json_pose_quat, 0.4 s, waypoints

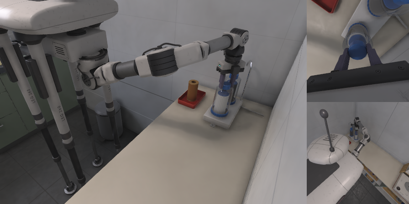R 739 340 205, 0 -1 -100, 69 72 0, 43. Base. Camera 872 -501 658, -44 69 -58, 84 54 0
{"arm": {"position": [0.739, 0.340, 0.205], "rotation": [0.003, 0.372, 0.928, -0.003], "gripper": 0.043}, "base": [0.000, 0.000, 0.000]}

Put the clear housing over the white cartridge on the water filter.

{"arm": {"position": [0.737, 0.339, 0.205], "rotation": [0.001, 0.706, 0.708, -0.004], "gripper": 0.033}}
